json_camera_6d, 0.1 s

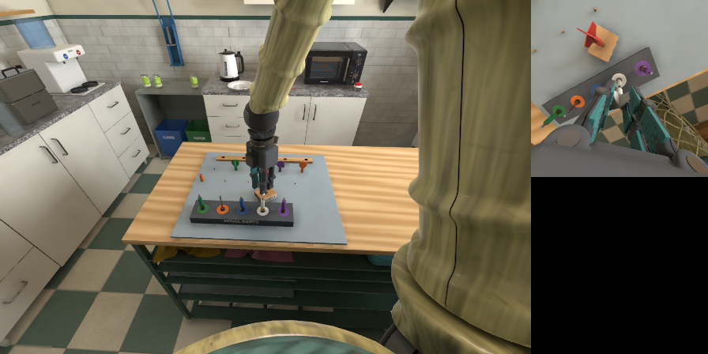R -9 21 683, 1 76 65, 68 47 -56, 23. Base. Head -23 41. Camera 635, 0 -75 -66
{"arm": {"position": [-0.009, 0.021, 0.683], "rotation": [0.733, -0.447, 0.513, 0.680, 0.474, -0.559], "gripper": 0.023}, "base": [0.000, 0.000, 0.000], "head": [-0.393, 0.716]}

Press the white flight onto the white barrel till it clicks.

{"arm": {"position": [-0.009, 0.029, 0.689], "rotation": [0.733, -0.446, 0.513, 0.680, 0.475, -0.558], "gripper": 0.000}, "base": [0.000, 0.000, 0.000], "head": [-0.393, 0.717]}
